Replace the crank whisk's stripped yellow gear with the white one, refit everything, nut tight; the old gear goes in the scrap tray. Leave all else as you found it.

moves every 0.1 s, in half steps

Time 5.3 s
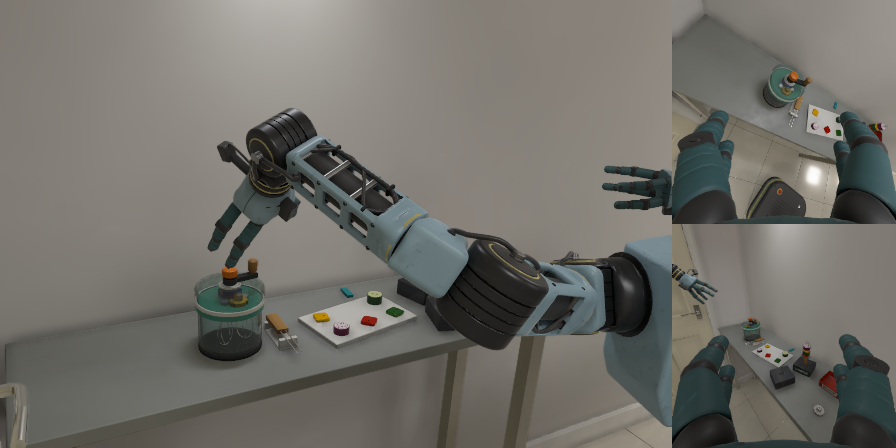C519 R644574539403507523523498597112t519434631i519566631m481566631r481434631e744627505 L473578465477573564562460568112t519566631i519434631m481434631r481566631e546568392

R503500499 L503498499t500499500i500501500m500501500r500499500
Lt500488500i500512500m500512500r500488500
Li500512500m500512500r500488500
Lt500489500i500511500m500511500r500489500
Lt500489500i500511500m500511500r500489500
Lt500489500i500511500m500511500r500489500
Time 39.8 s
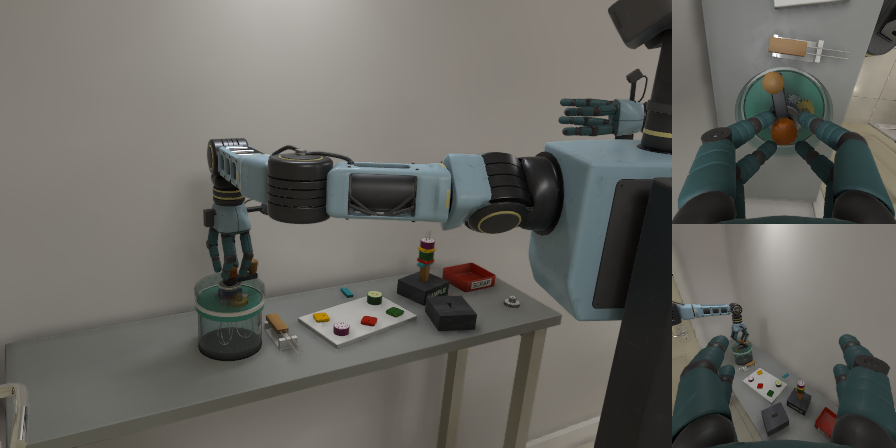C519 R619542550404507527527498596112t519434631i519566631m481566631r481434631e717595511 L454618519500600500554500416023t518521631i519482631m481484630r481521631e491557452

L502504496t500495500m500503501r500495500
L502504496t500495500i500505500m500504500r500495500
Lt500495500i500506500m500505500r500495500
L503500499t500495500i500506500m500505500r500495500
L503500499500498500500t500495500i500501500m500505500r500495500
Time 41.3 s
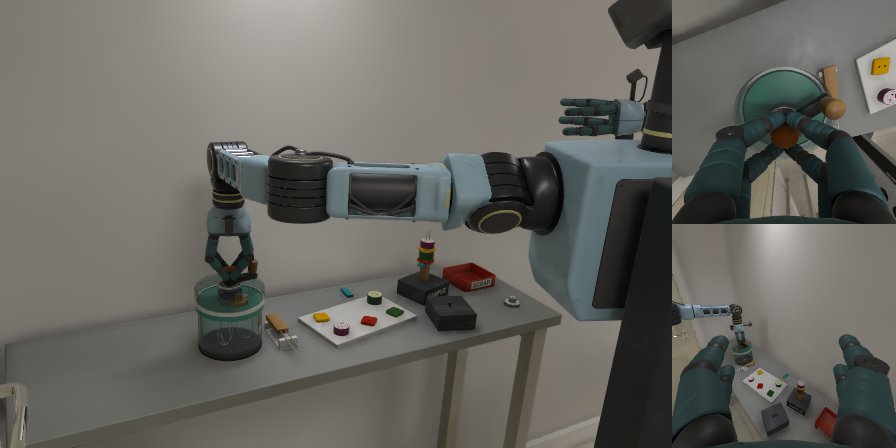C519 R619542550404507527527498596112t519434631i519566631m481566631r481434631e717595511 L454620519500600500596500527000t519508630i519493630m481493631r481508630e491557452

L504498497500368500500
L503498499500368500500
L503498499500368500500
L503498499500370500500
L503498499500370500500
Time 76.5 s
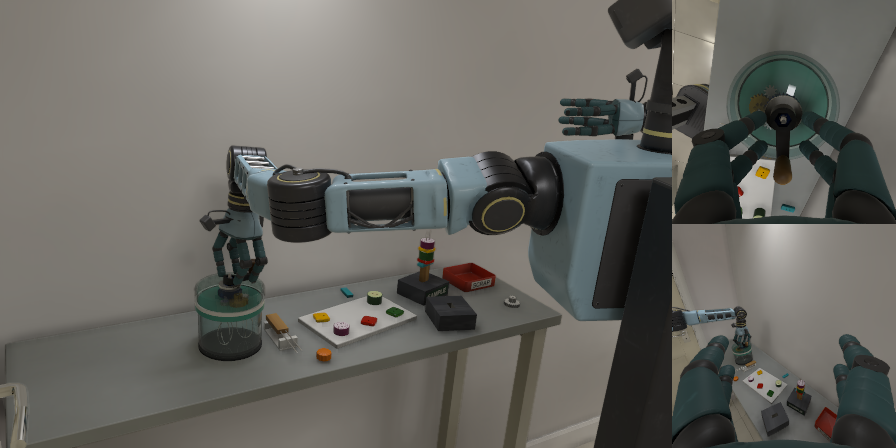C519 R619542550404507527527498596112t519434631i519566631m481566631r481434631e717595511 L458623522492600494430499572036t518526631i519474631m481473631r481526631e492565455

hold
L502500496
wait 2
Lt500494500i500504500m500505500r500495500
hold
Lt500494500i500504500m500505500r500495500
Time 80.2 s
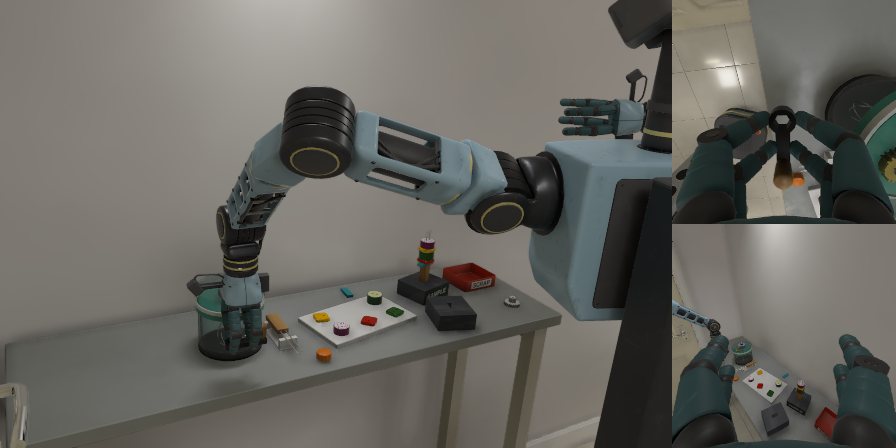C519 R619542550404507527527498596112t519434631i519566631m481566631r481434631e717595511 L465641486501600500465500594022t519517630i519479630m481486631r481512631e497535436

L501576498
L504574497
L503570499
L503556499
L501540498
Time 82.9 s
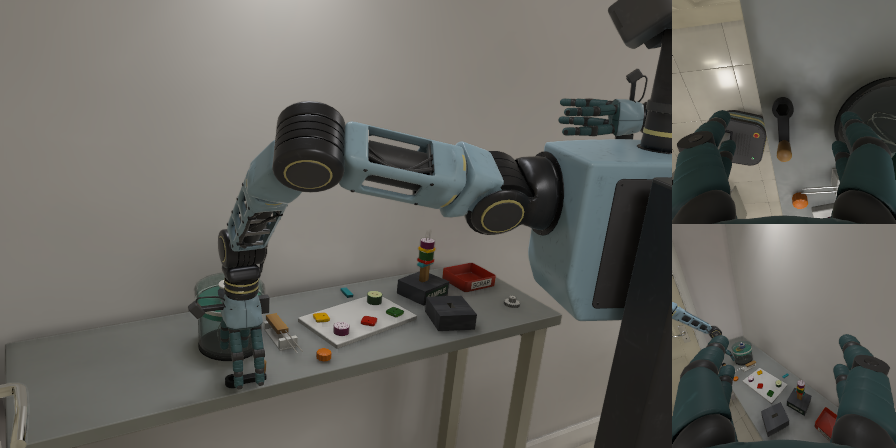C519 R619542550404507527527498596112t519434631i519566631m481566631r481434631e717595511 L465648486500600500465500594112t519567630i519435631m481435631r481565631e495539439

L501422498e519464471
L501422498
L501422498
L501418503500504500500
L498420513500514500500
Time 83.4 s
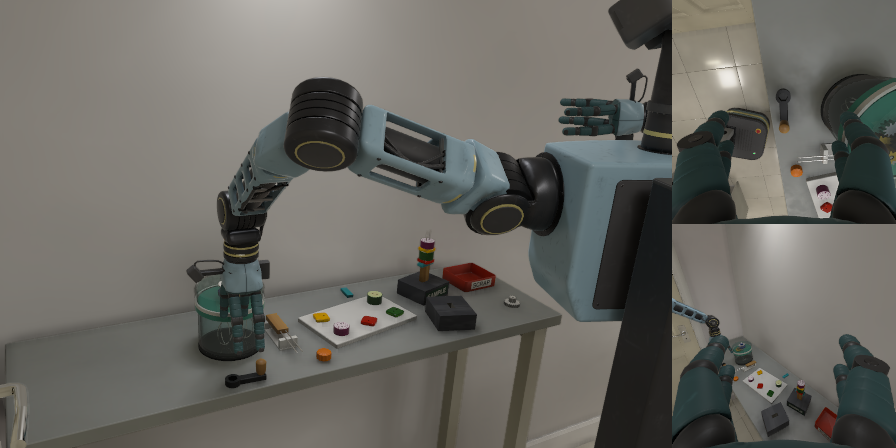C519 R619542550404507527527498596112t519434631i519566631m481566631r481434631e717595511 L465631486500600500465500594112t519566631i519434631m481434631r481565632e500531434

L494424526500528500500r500502499
L491438536501538498500r500503499
L488452541501544498500
L488466541500546500500r500501500
L488474541502546501500
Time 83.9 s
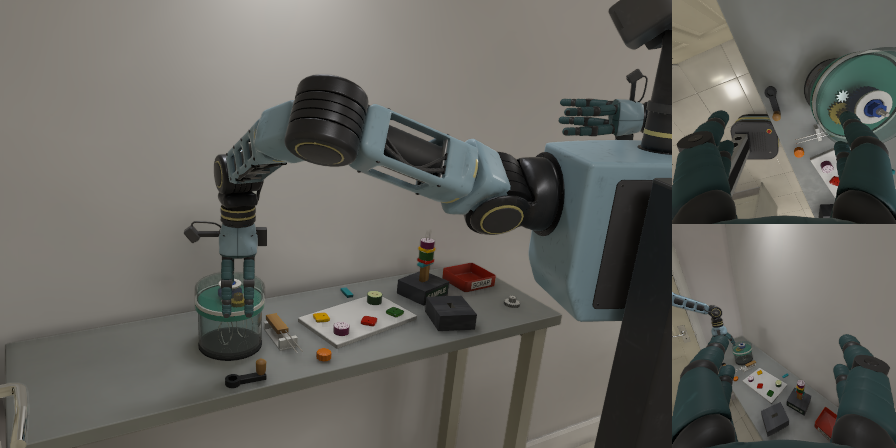C519 R619542550404507527527498596112t519434631i519566631m481566631r481434631e717595511 L463618493500600500491500600112t519566631i519434631m481434631r481567631e500531434

L489478539502544501500r500499500
L489482539502544501500
L488486541500546500500
L490490542500546500500
L488494541500546500500
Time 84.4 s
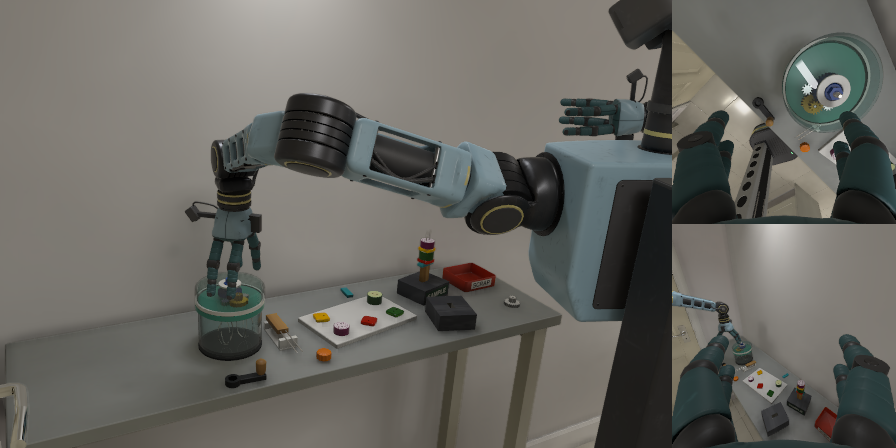C519 R619542550404507527527498596112t519434631i519566631m481566631r481434631e717595511 L460615502501600500525500597112t519566631i519434631m481434631r481566631e496537439

L488496541502544501500
L488498541502544501500
L491500540502544501500
L491504540502546501500
L491510540501546503500
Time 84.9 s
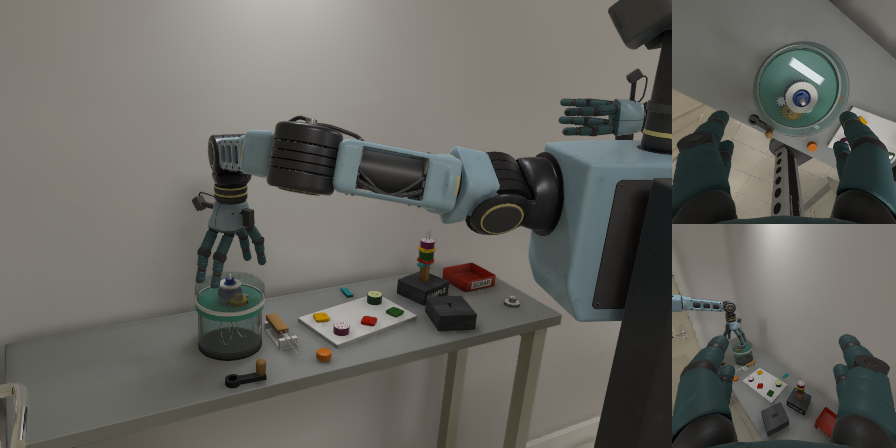C519 R619542550404507527527498596112t519434631i519566631m481566631r481434631e717595511 L457615511501600500556499583112t519566631i519434631m481434631r481566631e493546445

L489518539499544502500
L491524536500540500500
L494526526500528500500
L497524514502516501500
L500516504
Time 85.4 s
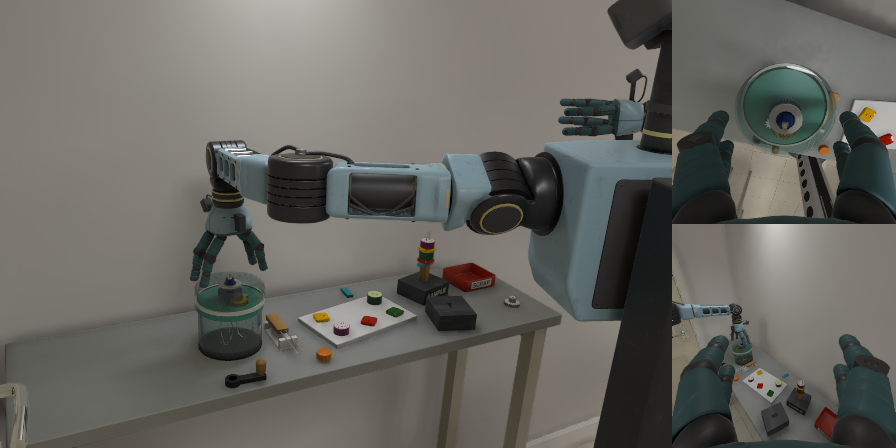C519 R619542550404507527527498596112t519434631i519566631m481566631r481434631e717595511 L454620519501600500575499566112t519566631i519434631m481434631r481566631e491558452

hold
hold
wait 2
Lt500502499i500498499m500499499r500502499
Lt500509496i500490496m500491496r500509496
Lt500519490i500480490m500481490r500519490
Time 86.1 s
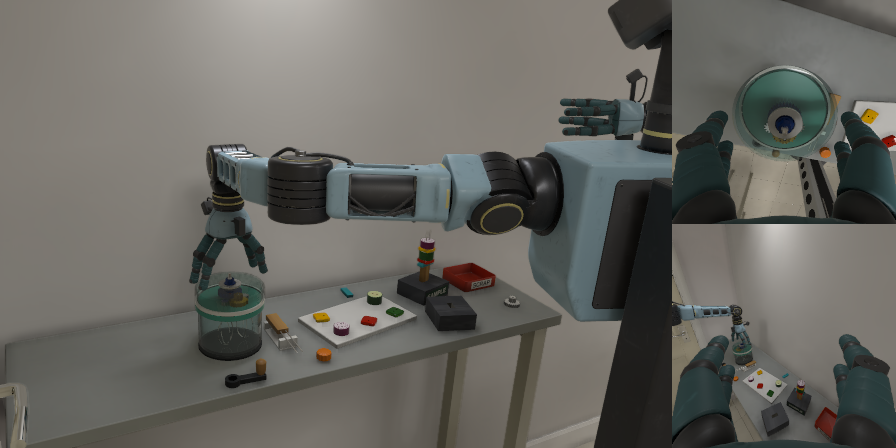C519 R619542550404507527527498596112t519434631i519566631m481566631r481434631e717595511 L454621519501600500576499565112t519569630i519432630m481432630r481568630e491558452

Lt500524485i500475485m500476485r500524485
Lt500519486i500480485m500480485r500521485
hold
hold
hold
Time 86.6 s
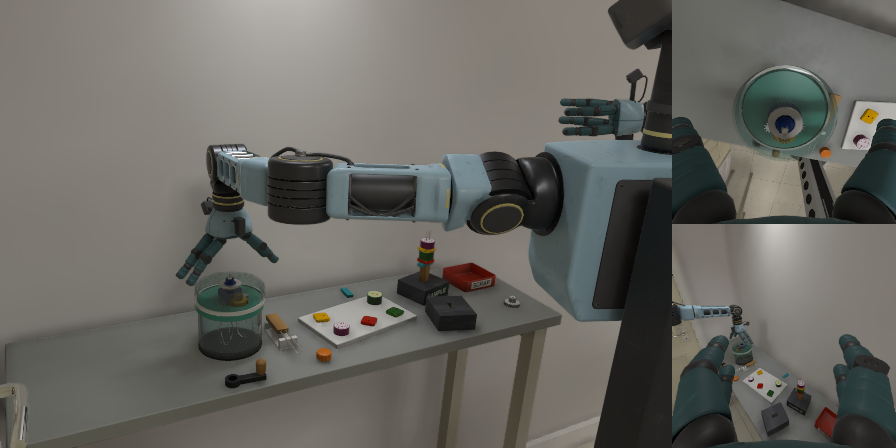C519 R619542550404507527527498596112t519434631i519566631m481566631r481434631e717595511 L454621519501600500576499565112t519594613i519406614m481409615r481594613e491558452

hold
L503508499
L503520499499502502500
L503536499
L502544501
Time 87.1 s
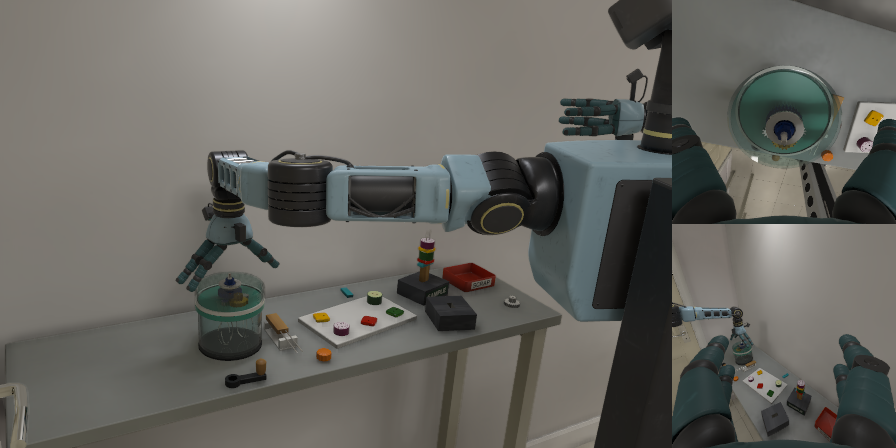C519 R619542550404507527527498596112t519434631i519566631m481566631r481434631e717595511 L454624519500600500576500565112t519594613i519406613m481409615r481594613e491559452

L502540501
L503530499
L504516497
hold
hold
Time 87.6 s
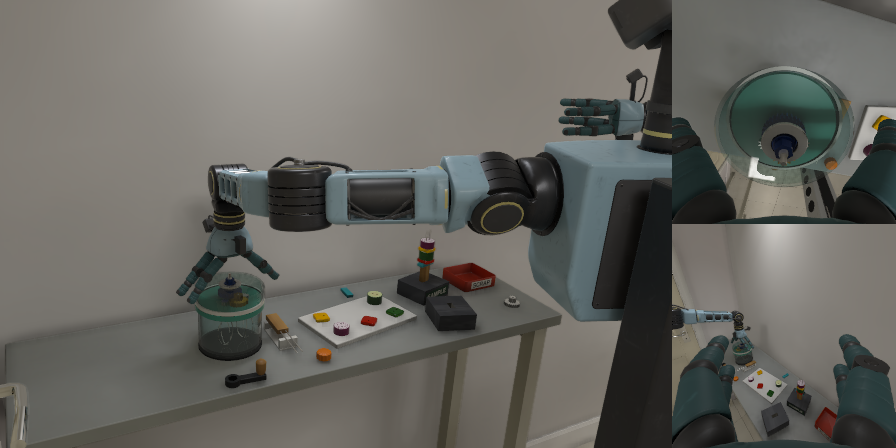C519 R619542550404507527527498596112t519434631i519566631m481566631r481434631e717595511 L454631519500600500576500565112t519594613i519406613m481409615r481594613e491562453

hold
Lt500494504i500505504m500506504r500494504
hold
Lt500494504m500506504r500494504
Lt500494503i500502501m500506503r500494503
Lt500494503i500503501m500505503r500494503
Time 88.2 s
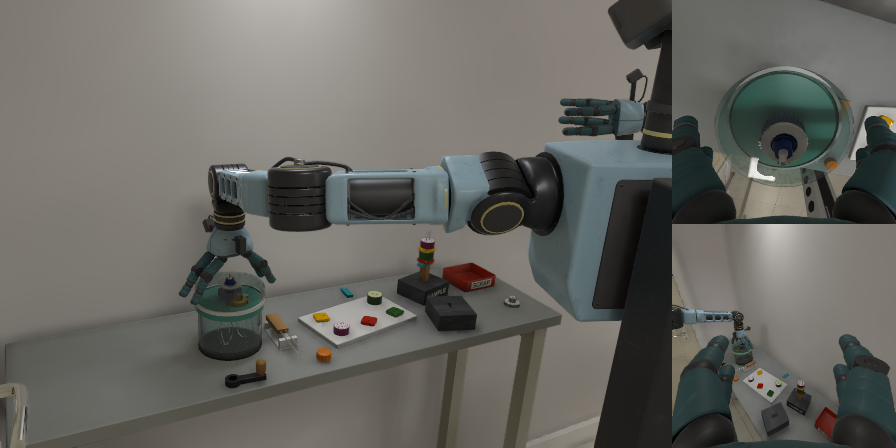C519 R619542550404507527527498596112t519434631i519566631m481566631r481434631e717595511 L454631519500600500576500565112t519584620i519411617m481416620r481584620e491562453

Lt500495503i500503501m500505503r500494503
Lt500494504i500504502m500505503r500494503
Lt500495504i500506503m500505503r500494504
Lt500495503i500505503m500506503
Lt500495503i500505503m500505503
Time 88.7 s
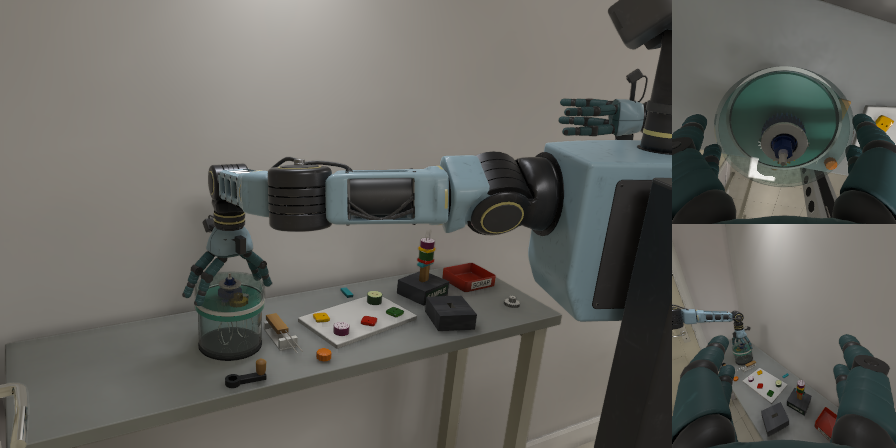C519 R619542550404507527527498596112t519434631i519566631m481566631r481434631e717595511 L454631519500600500576500565112t519576625i519418621m481423624r481577624e491562453

Lt500495503i500506504r500497502
Lt500501499m500502502r500497502
Lt500502499i500505504m500498499
Li500505503r500497502
Li500505503r500502499
Lt500498501m500504502r500497501
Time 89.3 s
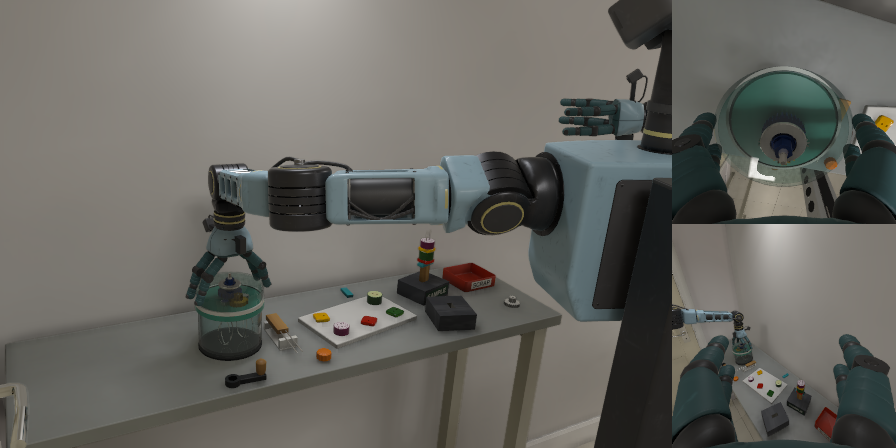C519 R619542550404507527527498596112t519434631i519566631m481566631r481434631e717595511 L454630519500600500576500565112t519576625i519424626m481423624r481576625e491562453

L503498499t500492503i500513505m500514506r500488505
Lt500486506i500522508m500523509r500478508
Lt500485506i500525508m500523508r500476508
Lt500487505r500476508
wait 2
L501488498i500524507r500477507
L501474498
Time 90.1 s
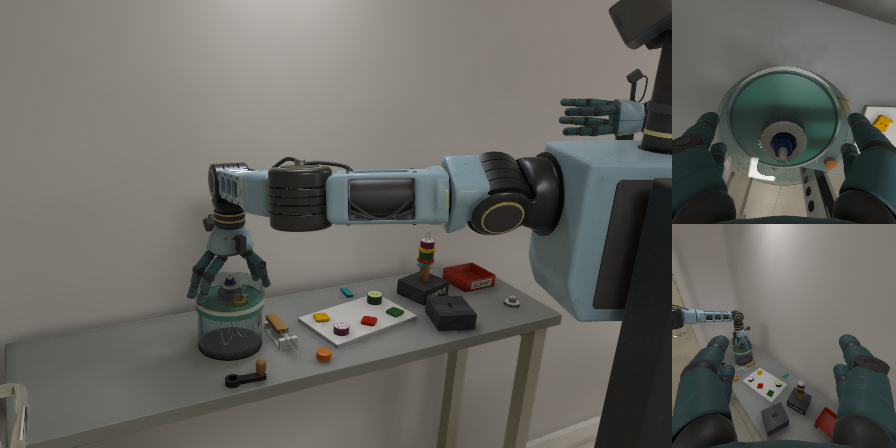C519 R619542550404507527527498596112t519434631i519566631m481566631r481434631e717595511 L454630519500600500576500565112t519572627i519427627m481428627r481573627e491562453

L501452498
L504432497
L504422497
L503418495500498500500
L494424481500490500500
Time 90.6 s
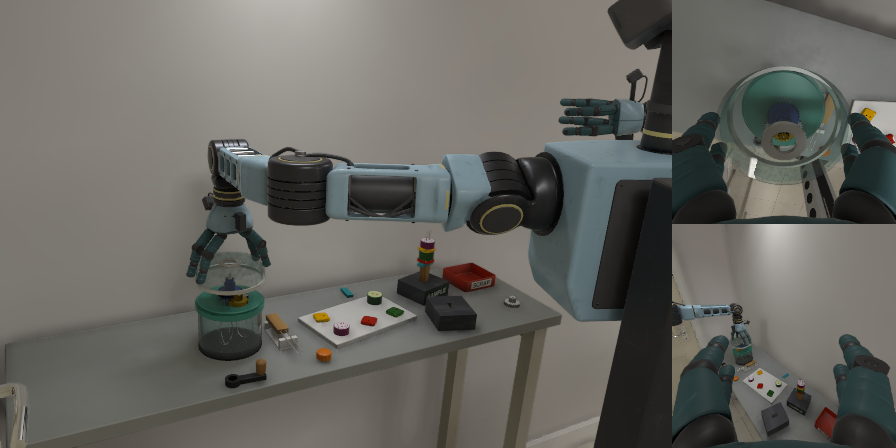C519 R619542550404507527527498596112t519434631i519566631m481566631r481434631e717595511 L454617519500600500576500565112t519572627i519427627m481428627r481573627e491558452

L484434465500480500500
L473456446500470500500
L468476435500462500500
L463494428500458500500
L461506427500456500500
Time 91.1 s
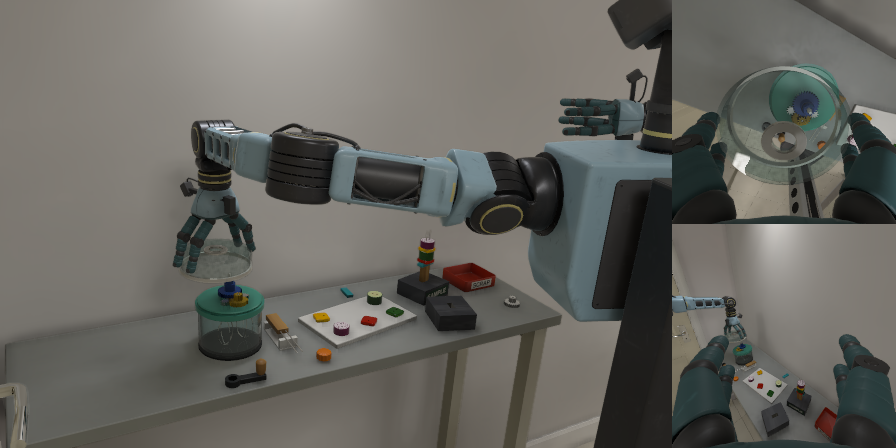C519 R619542550404507527527498596112t519434631i519566631m481566631r481434631e717595511 L449609511500600500563500578112t519572627i519427627m481428627r481573627e492548446

L461518427500456500500
L461528427500456500500
L461538427500456500500i500525507m500520506
L463548428499456502500
L463562428499456502500
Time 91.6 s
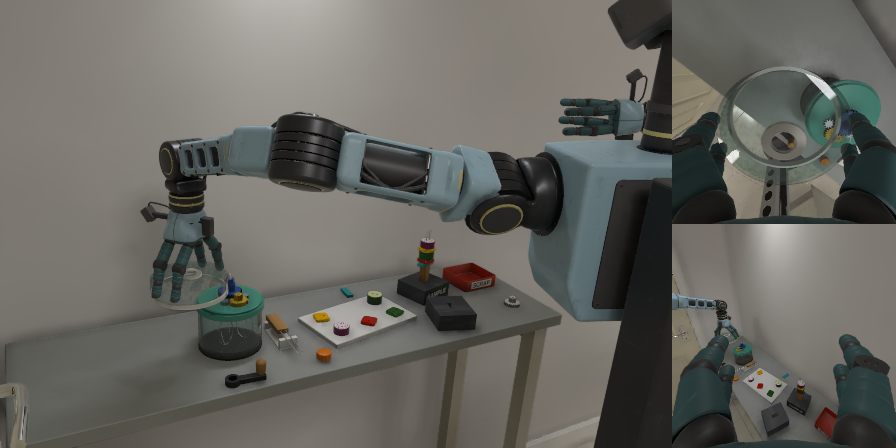C519 R619542550404507527527498596112t519434631i519566631m481566631r481434631e717595511 L439616494500600501531499595112t519572627i519427627m481428627r481573627e494543442

L463578430499458502500
L467592436500462500500
L471604445500466500500
L479610458499474502500
L486612470499482502500
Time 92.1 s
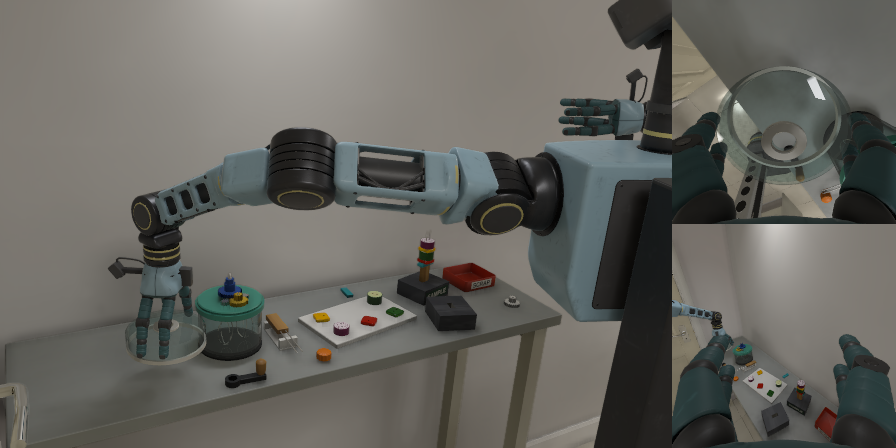C519 R619542550404507527527498596112t519434631i519566631m481566631r481434631e717595511 L433634482501600501505499600112t519572627i519427627m481428627r481573627e492550444

L493600483
L500584491
L504560497499500502500
L505540498
hold
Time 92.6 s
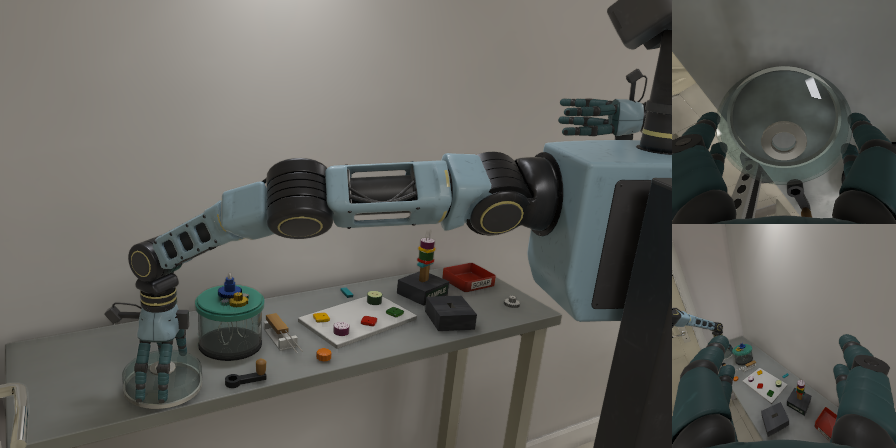C519 R619542550404507527527498596112t519434631i519566631m481566631r481434631e717595511 L431654479500600500499500600112t519572627i519427627m481428627r481573627e492561449

L503506499
hold
hold
hold
L501498498
hold
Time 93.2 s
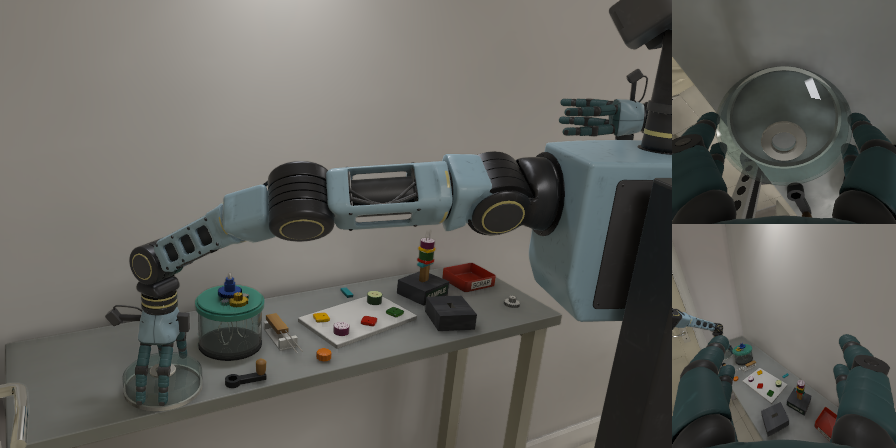C519 R619542550404507527527498596112t519434631i519566631m481566631r481434631e717595511 L431654479500600500499500600112t519572627i519427627m481428627r481573627e492562450

hold
hold
L503496499
Lt499488504i500526507m500519506
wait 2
Li500524508m500518506r500478507
L504500497t500494502i500511504m500508503r500490504
L504502497t500501500i500499500m500499500r500501500
Lt500503498i500498498m500498498r500502498
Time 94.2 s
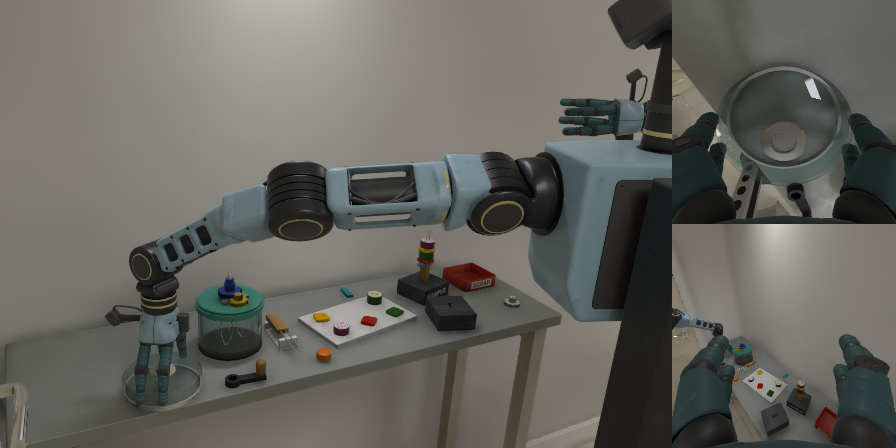C519 R619542550404507527527498596112t519434631i519566631m481566631r481434631e717595511 L431655479500600500500500600112t519573626i519426626m481427626r481574626e492562450

L503502499t500504497i500496497m500496497r500504497
Lt500514492i500487492m500486492r500514492
L501498498t500519488i500480487m500480487r500520486
L501490498i500484489m500484489r500516489
L503480499i500491493m500491493
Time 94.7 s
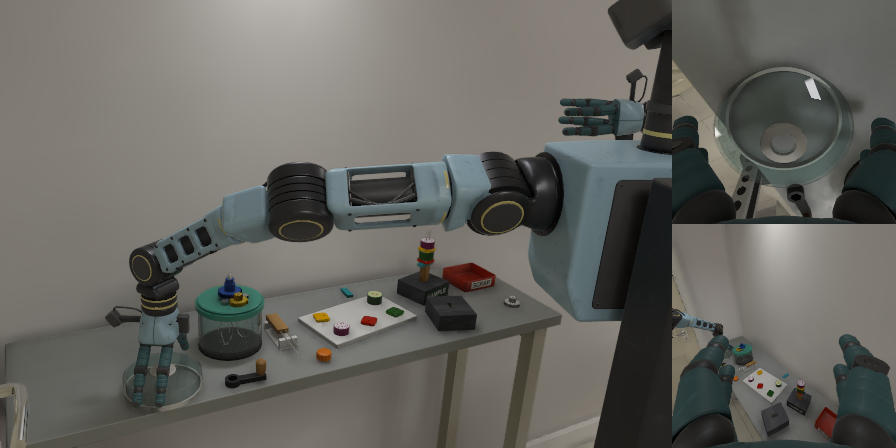C519 R619542550404507527527498596112t519434631i519566631m481566631r481434631e717595511 L431655479500600500500500600112t519591615i519409615m481410616r481591616e492562450

L503470499r500504497
L504464497
L502466496
L503474499
L503484499i500498498
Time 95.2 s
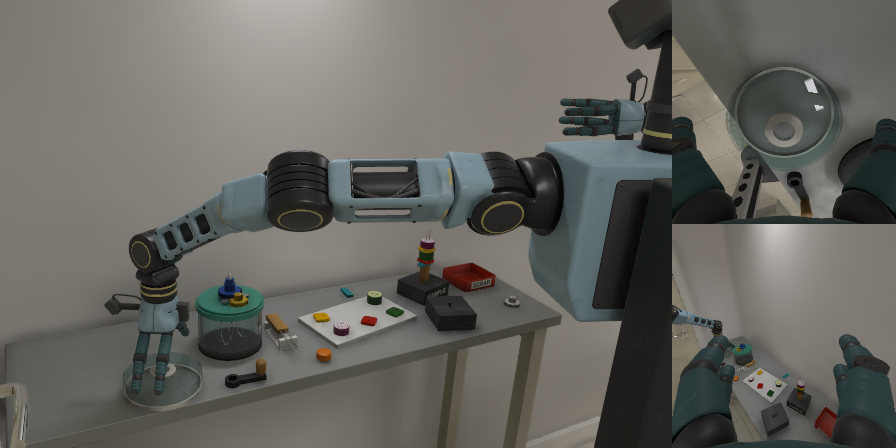C519 R619542550404507527527498596112t519434631i519566631m481566631r481434631e717595511 L431649479500600500499500600112t519593614i519408615m481407614r481595613e492558448

L503492499
hold
hold
L501490498t500493505i500507505m500507505r500493505
L503480499t500487509i500513509m500513509r500486509
L504464500502502501500t500487509i500513509m500513509
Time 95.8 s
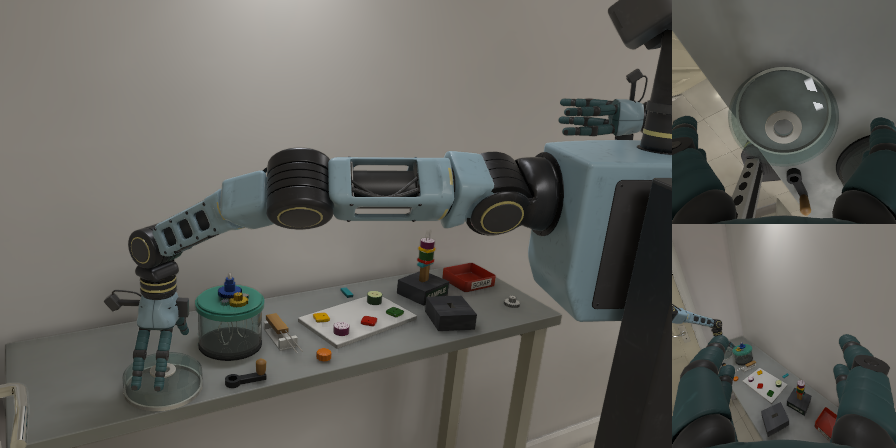C519 R619542550404507527527498596112t519434631i519566631m481566631r481434631e717595511 L431647479500600500500500600112t519587619i519413618m481412618r481589617e492556447

L507448504502504501500t500488507i500512507m500512507r500488507
L510430512505512503500t500491505i500509505m500510506r500489507
L514420521510518503500t500486507i500511506m500510505r500489507
L520420528515526505500t500488506i500513507m500513507r500488508
L523426534517530506500t500490504i500512505m500512505r500488505
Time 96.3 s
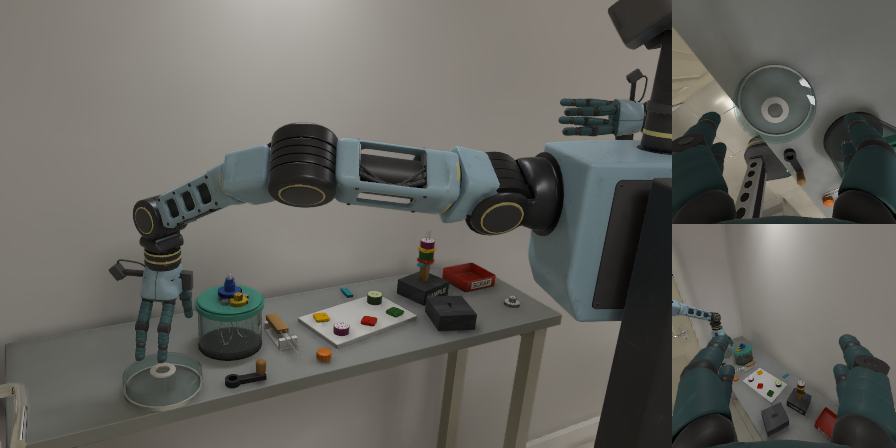C519 R619542550404507527527498596112t519434631i519566631m481566631r481434631e717595511 L433633482498600505509495599112t519567630i519430628m481429628r481572628e493546442

L526436538518534509500t500489501i500511502m500510503r500488503
L526446538518534509500t500487500i500512501m500512501r500488501
L526456538517534511500t500488500i500513500m500514500r500487500
L526462538517534511500t500488500i500512500m500513500r500488500
L525466539516534513500t500488500i500512500m500512500r500488500
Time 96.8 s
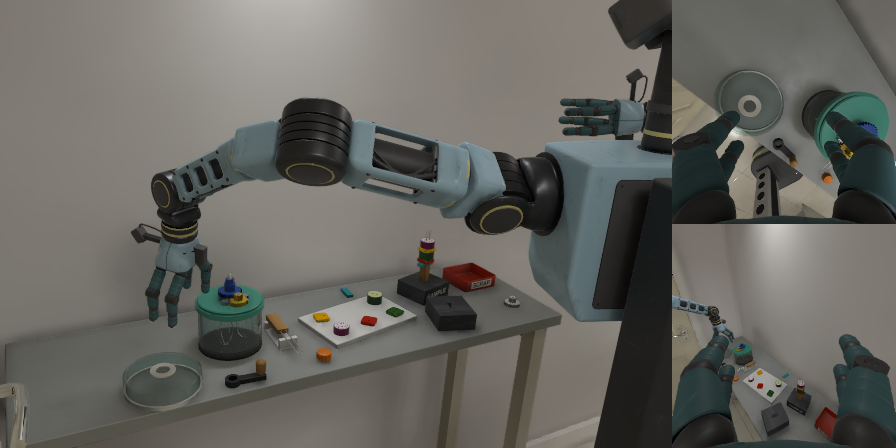C519 R619542550404507527527498596112t519434631i519566631m481566631r481434631e717595511 L438622491493598518534485593086t519550631i519448631m481448631r481553631e496538436

L525468539515534514500t500488500i500512500m500513500r500488500
L525470539517534515500t500488500i500512500m500513500r500488500
L525474539517532515500t500488500i500512500m500512500r500488500
L526476538516532517500t500490500i500512500m500512500r500488500
L526480538516532517500t500495500i500511500m500510500r500488500
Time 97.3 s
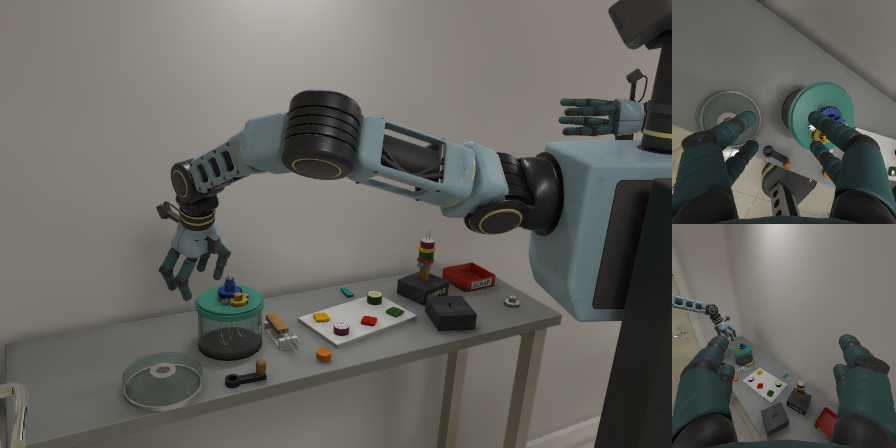C519 R619542550404507527527498596112t519434631i519566631m481566631r481434631e717595511 L442616500488594532558481579050t519531631i519465631m481465631r481536631e499535432

L526482538515532519500t500497500i500505500m500505500r500495500
L526482538515532519500i500504500m500504500r500495500
L526484538514532521500t500495499i500505499m500505499r500495499
L525486539513532522500t500499500i500501500m500501500r500499500
L525490539513530522500i500501500m500501500r500499500
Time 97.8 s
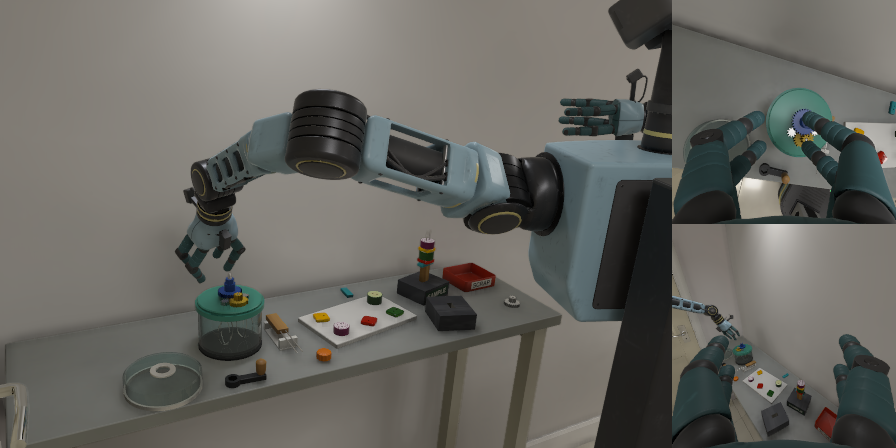C519 R619542550404507527527498596112t519434631i519566631m481566631r481434631e717595511 L447613509483588544578484561038t519526631i519472631m481472631r481528631e500534429

L525492539513530522500
L526494538512530524500
L526498538512528524500
L523502534511526523500
L521506530510522521500
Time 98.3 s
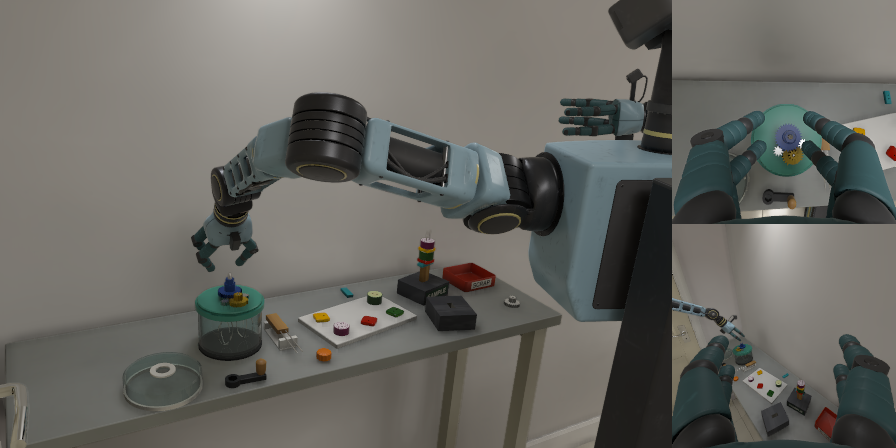C519 R619542550404507527527498596112t519434631i519566631m481566631r481434631e717595511 L451612517479581555590493543039t519528631i519472631m481472631r481528631e500535428

L517508520506514514500
L510510512504508509500
hold
hold
hold
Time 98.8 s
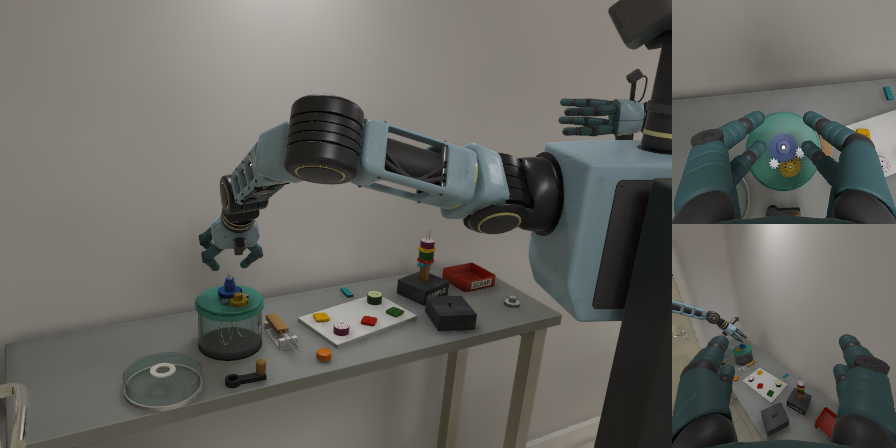C519 R619542550404507527527498596112t519434631i519566631m481566631r481434631e717595511 L453614522478577560594500535039t519528631i519472631m481472631r481528631e499536429

hold
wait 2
L502510496
L502522496
L501538498
L502546501
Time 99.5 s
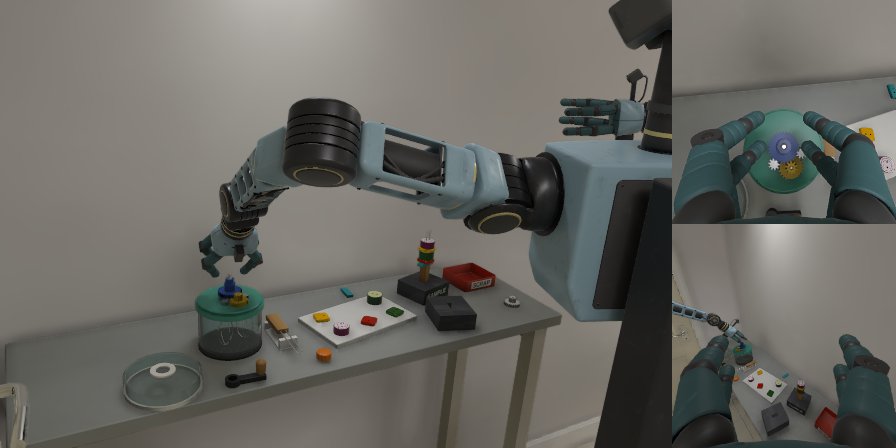C519 R619542550404507527527498596112t519434631i519566631m481566631r481434631e717595511 L453618521478577560594500535039t519528631i519472631m481472631r481528631e499537430

L503544499
L501532498
L501516498
L502506496
hold
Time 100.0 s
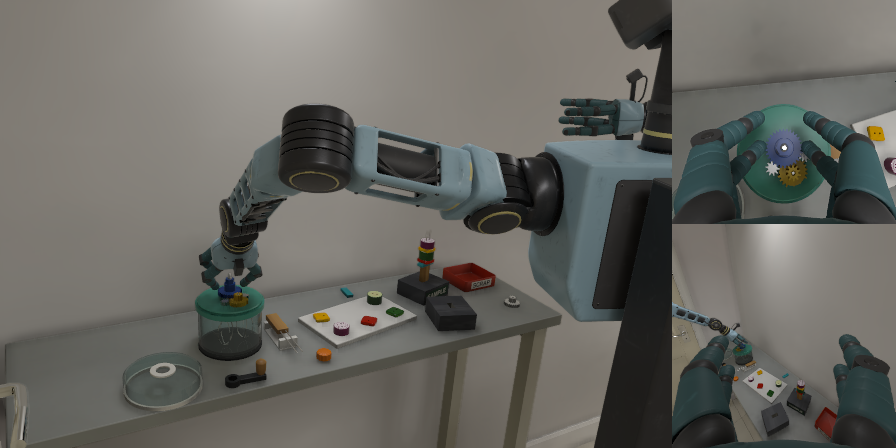C519 R619542550404507527527498596112t519434631i519566631m481566631r481434631e717595511 L453624522478577560594500535039t519528631i519472631m481472631r481528631e497539432

hold
L503498499
hold
hold
Lm500508500r500492500
Lm500510500r500490500
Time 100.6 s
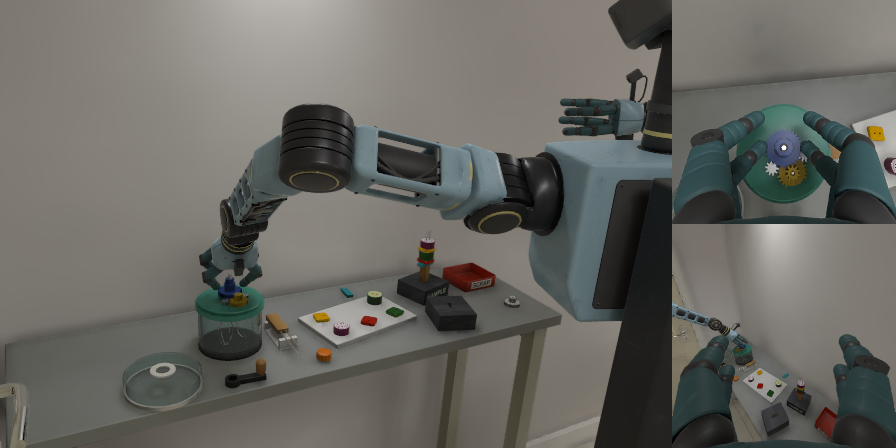C519 R619542550404507527527498596112t519434631i519566631m481566631r481434631e717595511 L453624522478577560594500535039t519528631i519472631m481475631r481525631e497539433

Lm500510500r500490500
Lm500510499r500490499
Lm500510498r500489498
Lm500511498r500489498
Lm500511498r500489497
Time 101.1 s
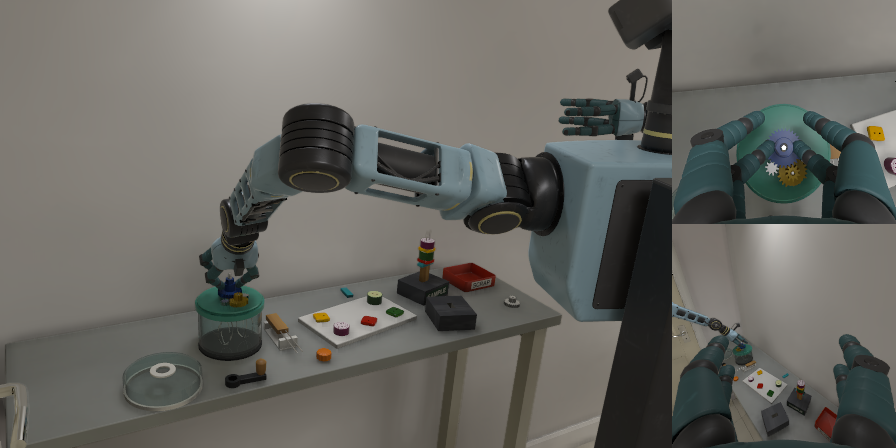C519 R619542550404507527527498596112t519434631i519566631m481566631r481434631e717595511 L453624522478577560594500535039t519528631i519472631m481483631r481517631e497539433

hold
hold
L501486498
L501470498
L503448499
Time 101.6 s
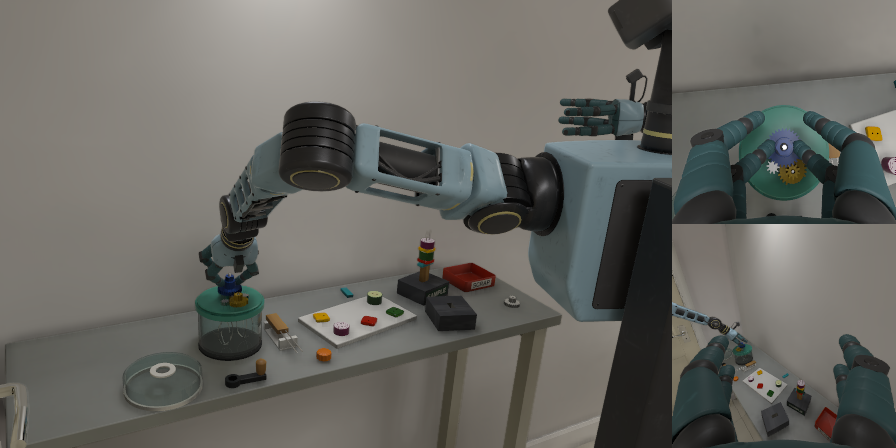C519 R619542550404507527527498596112t519434631i519566631m481566631r481434631e717595511 L453622521478577559594500535039t519528631i519472631m481484632r481517632e497539432

L503434499
L504434504e512486481
L508446515500500500500e505492494
L518470540500496500500e495496520
L528492570500490500500
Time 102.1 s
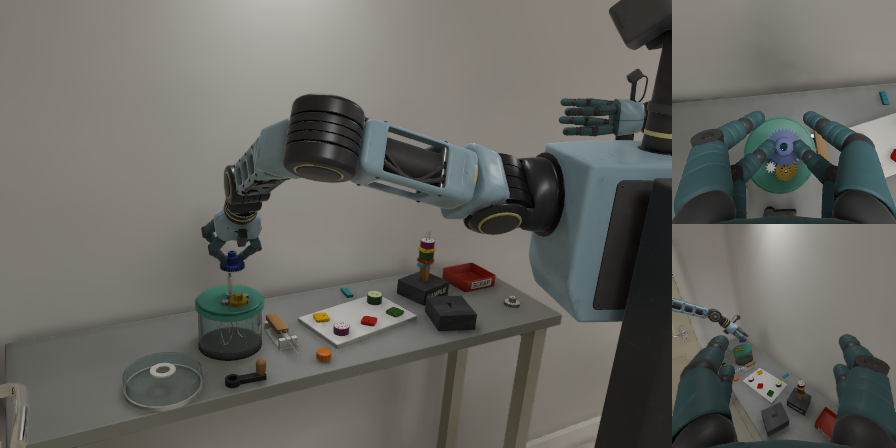C519 R619542550404507527527498596112t519434631i519566631m481566631r481434631e717595511 L455611526477577559593500536039t519528631i519472631m481484632r481517632e499536430

L537518595500488500500
L542538608500486500500
L545558607500486500500
L541572601502486501500
L536586589502486501500
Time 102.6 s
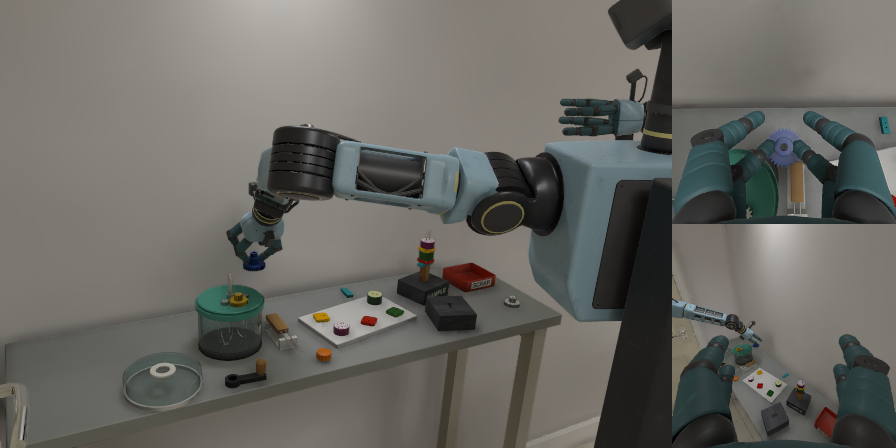C519 R619542550404507527527498596112t519434631i519566631m481566631r481434631e717595511 L462621548472578556589500545039t519528631i519472631m481484632r481517632e492548446

L530598578504488502500
L524608559
L520614541502494501500
L515608523
L510592512
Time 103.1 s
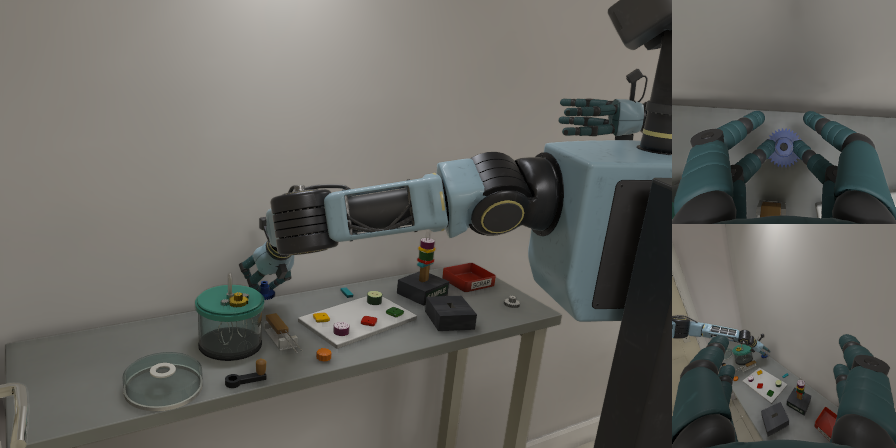C519 R619542550404507527527498596112t519434631i519566631m481566631r481434631e717595511 L466644559469578555586500550039t519528631i519472631m481484632r481517632e493572457

L505568503
L504544497
L504524497
hold
hold
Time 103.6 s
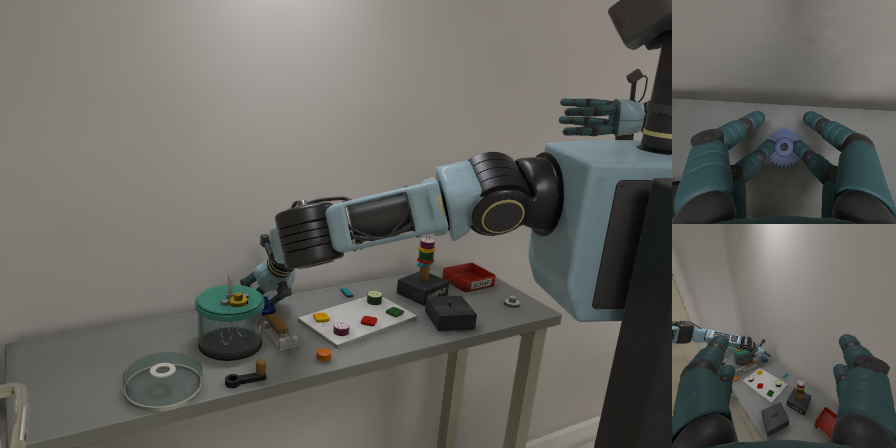C519 R619542550404507527527498596112t519434631i519566631m481566631r481434631e717595511 L466652559468578555586500550039t519528631i519472631m481484632r481517632e495578460

hold
L501498498m500505498r500495498
Lm500500499r500499500
Lt500502500i500498500m500498500r500502500
Lt500505500i500495500m500496500r500504500
Lt500506500i500494500m500488499r500513499
Lt500502500i500498500m500486499r500513499
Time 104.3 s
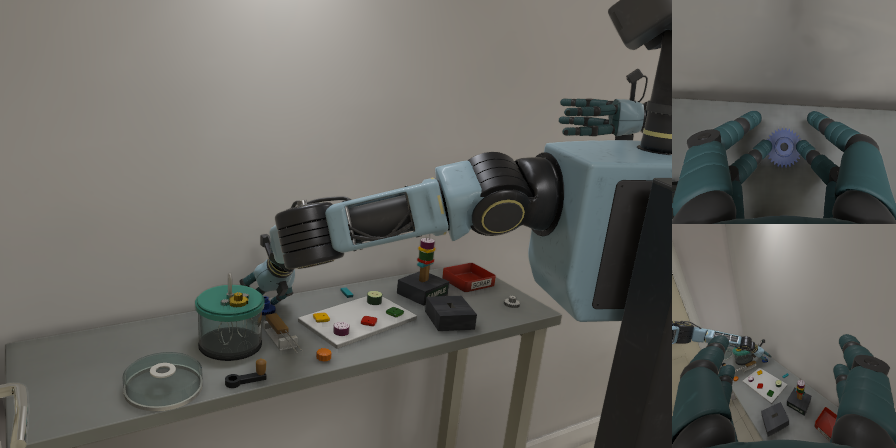C519 R619542550404507527527498596112t519434631i519566631m481566631r481434631e717595511 L466652559468578555586500550048t519532631i519468631m481476632r481525632e495578460

Lt500499500m500490499r500509499
hold
Li500501500m500499500r500501500
L501496498
L501486498
L503470499
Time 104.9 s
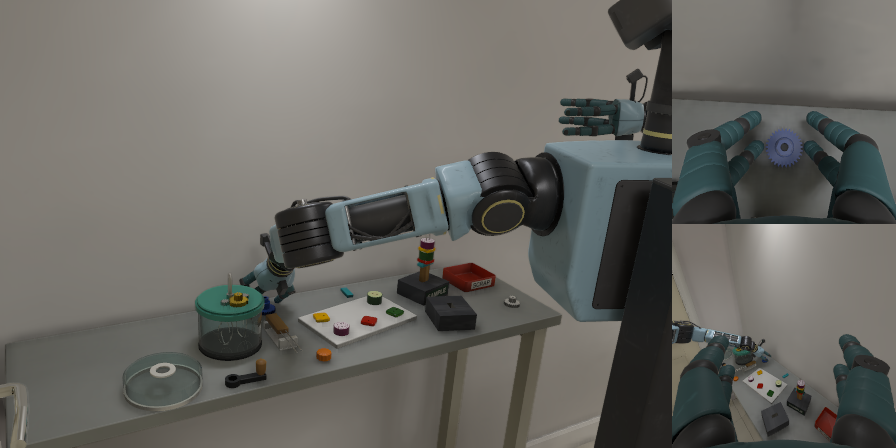C519 R619542550404507527527498596112t519434631i519566631m481566631r481434631e717595511 L466651559468578555586500550046t519531631i519469631m481469631r481531631e495578460

L504446497
L503426495
L498404486
L496388476500498500500
L492380458
